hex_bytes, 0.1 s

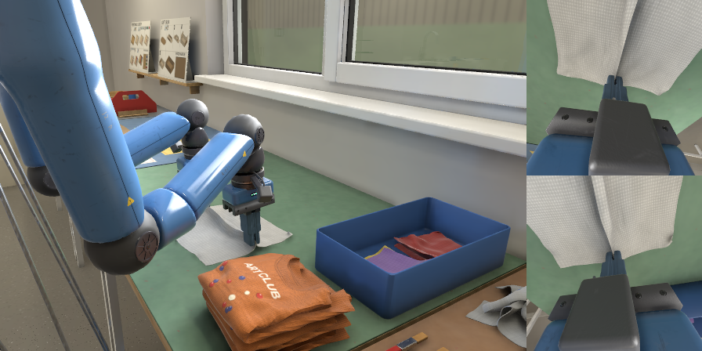R -24 400 789, 6 100 4, 83 -7 56, 2. L -150 398 977, 6 100 4, -82 7 -56, 2. Base. Camera 1209, 0 32 95, 100 0 0

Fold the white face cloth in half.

7FF8047AA7B07F4800FF47FE7FA7AA84E80D7FBFFF800800800
